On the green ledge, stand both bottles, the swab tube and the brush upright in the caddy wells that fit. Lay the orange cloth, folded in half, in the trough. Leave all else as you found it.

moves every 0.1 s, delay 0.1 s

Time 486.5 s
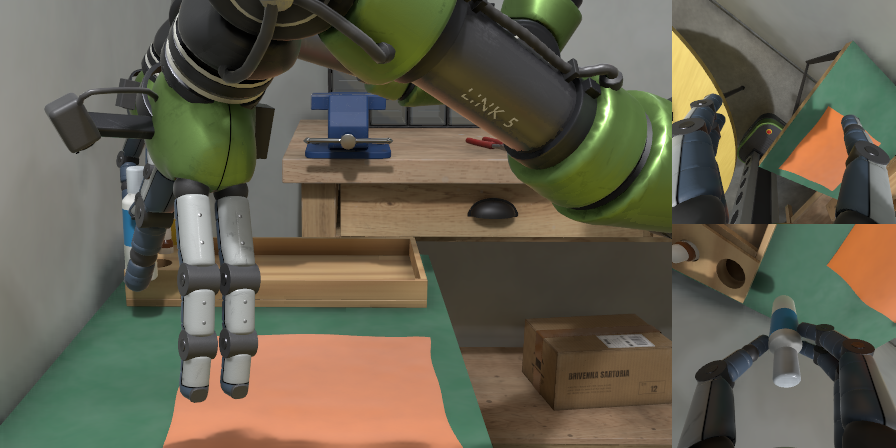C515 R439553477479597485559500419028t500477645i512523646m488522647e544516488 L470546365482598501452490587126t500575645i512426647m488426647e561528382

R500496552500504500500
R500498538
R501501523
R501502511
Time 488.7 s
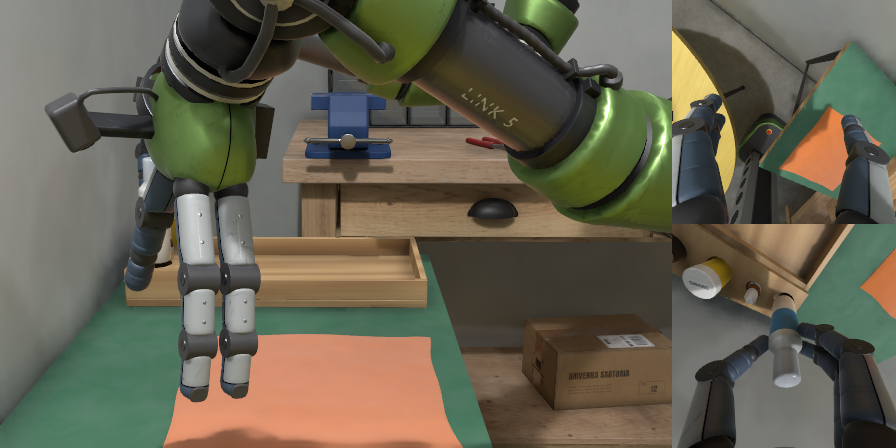C515 R439555495479597485556500417028t500477645i512523646m488522647e546517496 L470546365482598501452490587126t500575645i512426647m488426647e561528382

R501516500
R502518501
R501516501
R502513501
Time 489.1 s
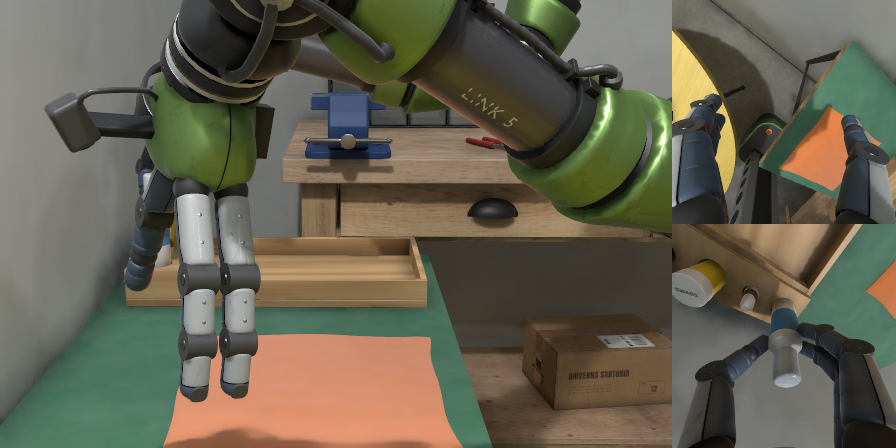C515 R439560495479597485556500417028t500477645i512523646m488522647e546518496 L470546365482598501452490587126t500575645i512426647m488426647e561528382

R501509500
hold
hold
hold
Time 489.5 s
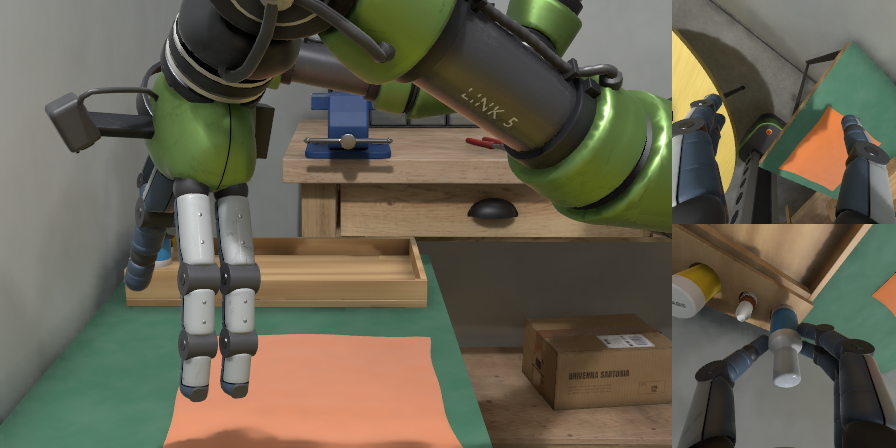C515 R439565495479597485556500417028t500477645i512523646m488522647e547518496 L470546365482598501452490587126t500575645i512426647m488426647e561528382

hold
R501500501t500505499i500496499m500496499
R501501501t500500501i500499500m500499500
Rt500498500i500502500m500501500
Rt500498500i500503500m500503500
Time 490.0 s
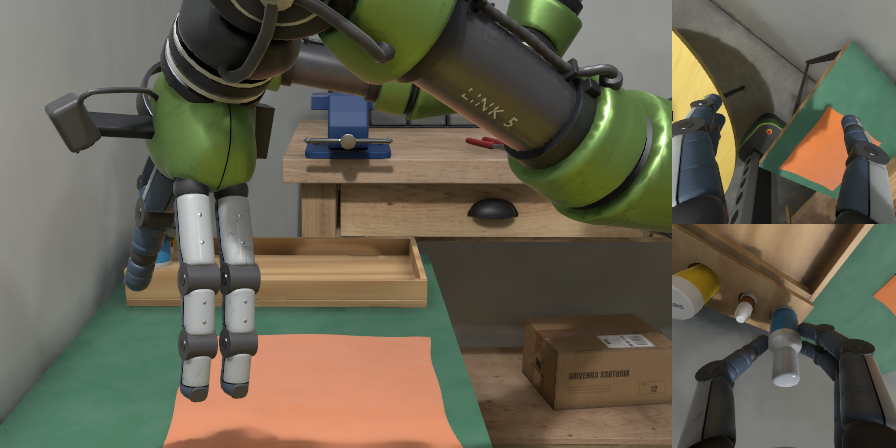C515 R439565495479597485556500417030t500476646i512523646m488522647e547518496 L470546365482598501452490587126t500575645i512426647m488426647e561528382

Rt500497499i500504500m500504500
Rt500495500i500505500m500506500
Rt500496500i500503500
Ri500502500
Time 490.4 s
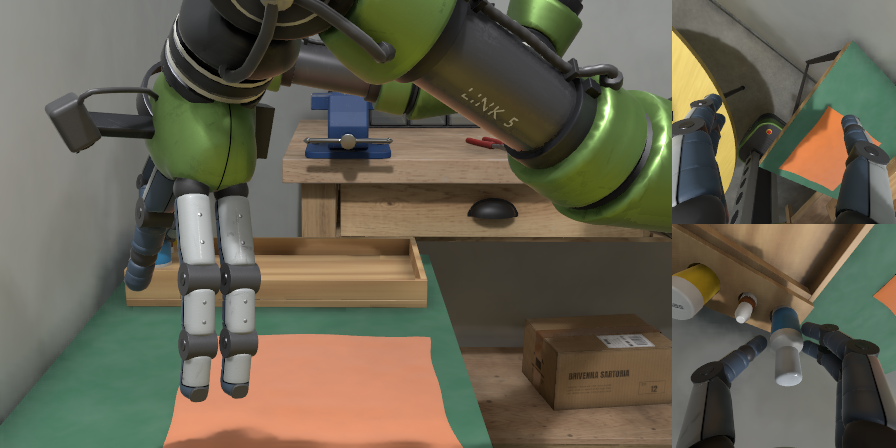C515 R439565495479597485556500417039t500472645i512528647m488527647e547518496 L470546365482598501452490587126t500575645i512426647m488426647e561528382

R501494501 Lt500492500i500509500m500509500
R501483501 Lt500488500i500512500m500512500
R501471500 Lt500489500i500511500m500511500
R502462500 Lt500489500i500511500m500511500
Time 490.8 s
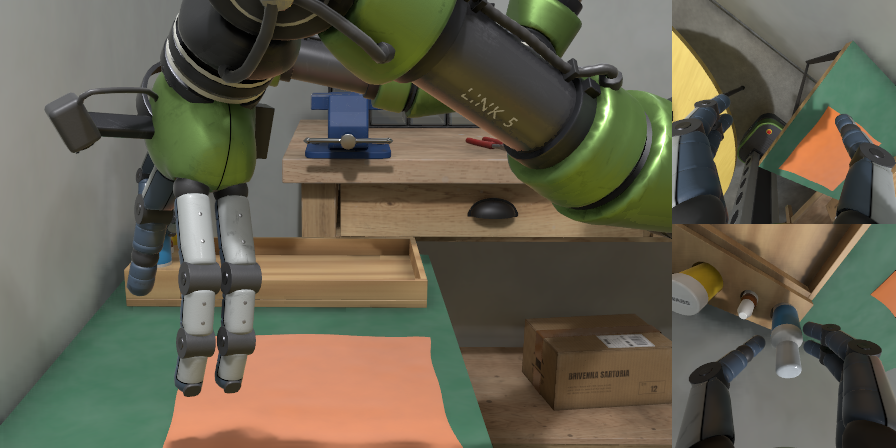C515 R439562496478597485556500417042t500470646i512529647m488529647e547518496 L470546365482598501452490587112t500566646i512436647m488436647e561528382

R504461495498501501500 Lt500489500i500511500m500511500
R506466487493504503500 Lt500489500i500511500m500511500
R508473478488508505500 Lt500489500i500511500m500511500
R509478472485511506500 Lt500489500i500511500m500511500
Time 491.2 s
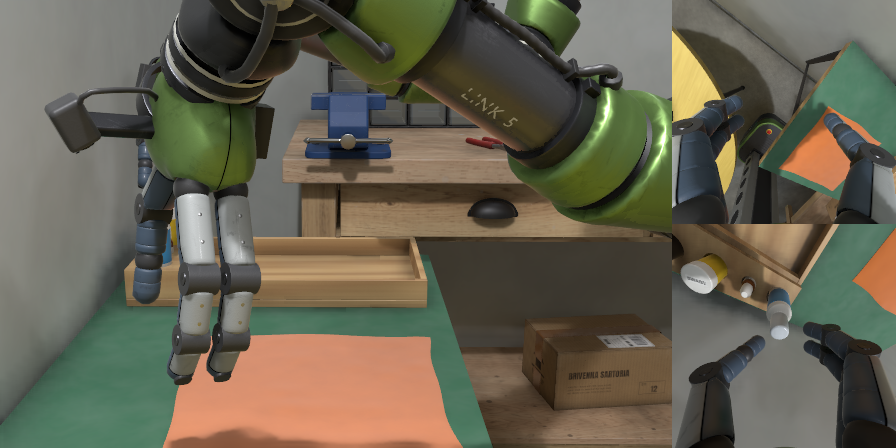C515 R440550493476595482554498416042t500470646i512529647m488529647e546517496 L470546365482598501452490587087t500553646i512449647m488449647e561528382

R510481467482513507500t500493500i500507500m500507500 Lt500489500i500511500m500511500
R509483464479515508500 Lt500489500i500510500m500510500
R506487461476517508500t500494500 Lt500495499i500504499m500504499
R502492460473519507500 Li500502500m500502500
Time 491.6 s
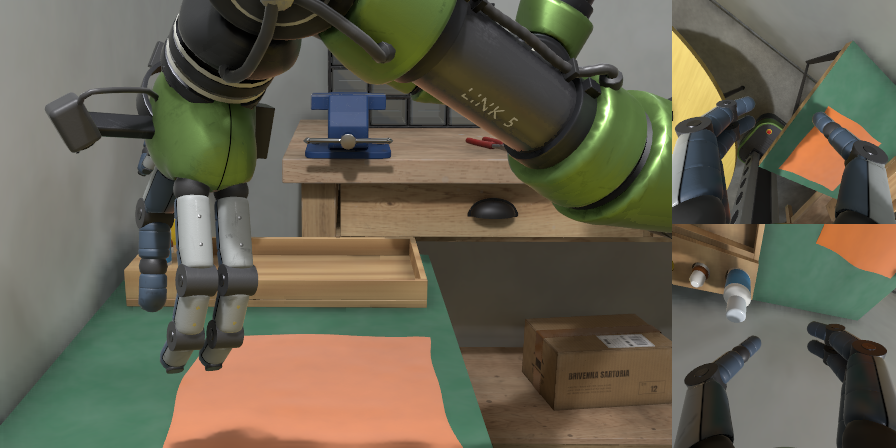C515 R442543481463587467540483410053t500465646i512534647m488535647e550520494 L470546365482598501452490587061t500539646i512461647m488461647e561528382

R499495460471521506500 Lt500494499i500505499m500505499
R498497460470523506500 Lt500486498i500510499m500510499
R498497462469525505500 Lt500497500i500503500m500503500
R499497463467526503500 Lt500504501i500498501m500498501
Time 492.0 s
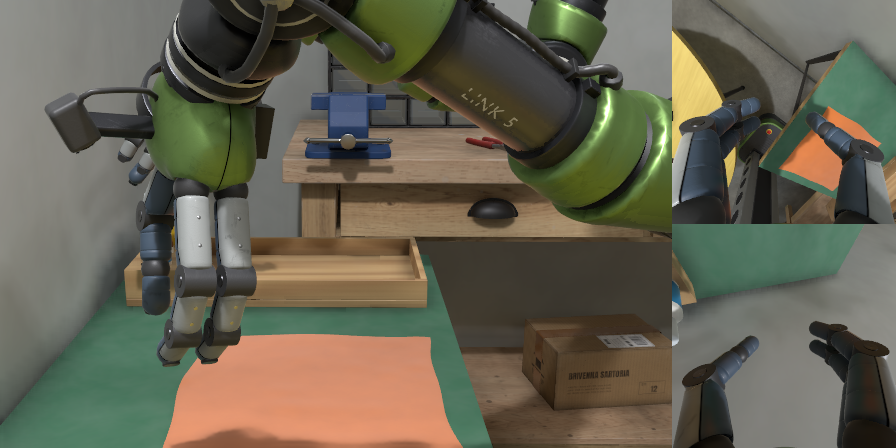C515 R442541468449572453522458412056t500463646i512536647m488536647e555522493 L470546365482598501452490587050t500533645i512466646m488466646e561528382

R501497467465528501500
R503498470465530499500 Li500497500
R506501474465532496500
R508503478465533494500
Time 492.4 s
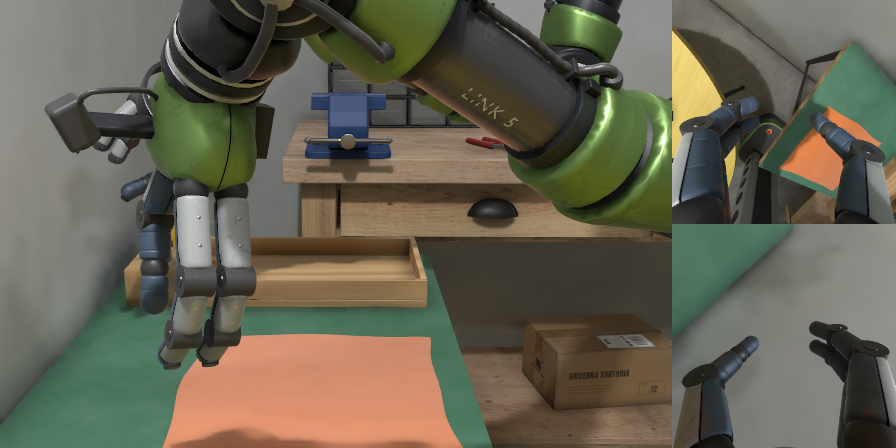C515 R441540454429548449493423436056t500463646i512536647m488536647e560524492 L470546365482598501452490587055t500537646i512464647m488465647e561528382

R511507482464534492500
R514511485465534490500
R518515488466535487500 L499501505500501500500
R522519491467535484500 L496504511500503499500
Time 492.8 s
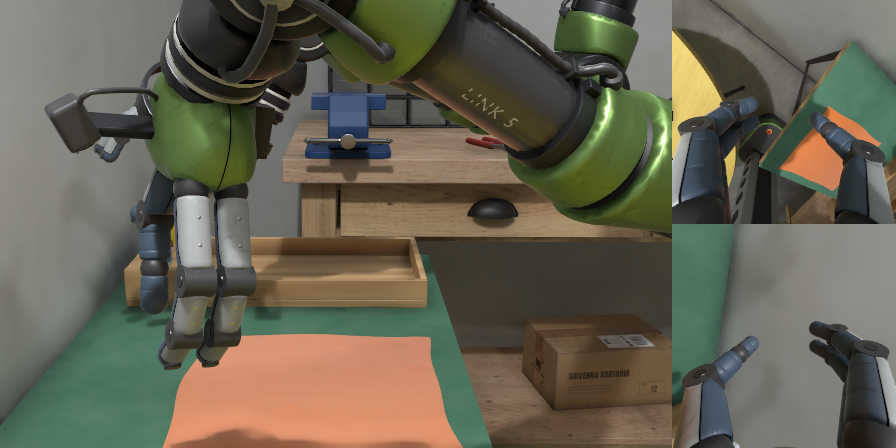C515 R444543448415538464467407481056t500463646i512536647m488536647e565525491 L470546365482598501452490587055t500537646i512464646m488465647e561528382

R527523493468536482500 L492509520500505499500
R531528494470536480500 L489513528500506498500
R536530493472535478500 L488517536500508497500
R540532493473535476500 L487519542500509497500
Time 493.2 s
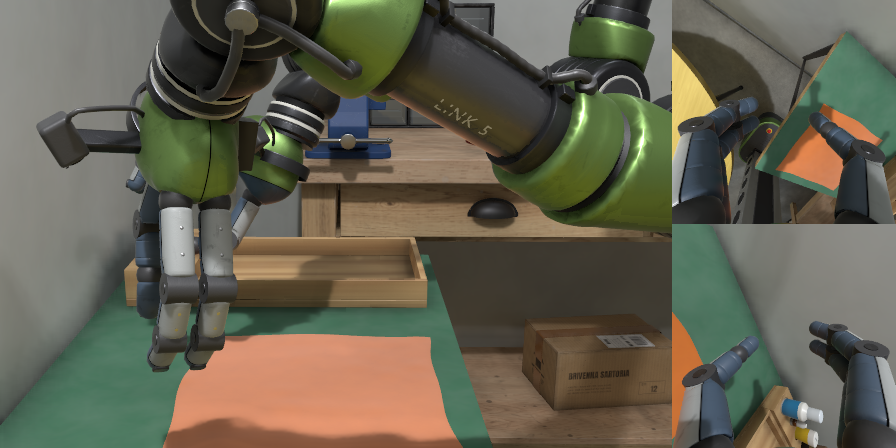C515 R453551446413547486451419533056t500463646i512536647m488536647e571527491 L467550372484599502457491590055t500537646i512464646m488465647e559528383

R544532492475534475500 L487522547500510497500
R548533491477533473500 L489524551500511497500
R551532490479531473500 L491525555500512496500
R553530489481530472500 L494526557500513496500
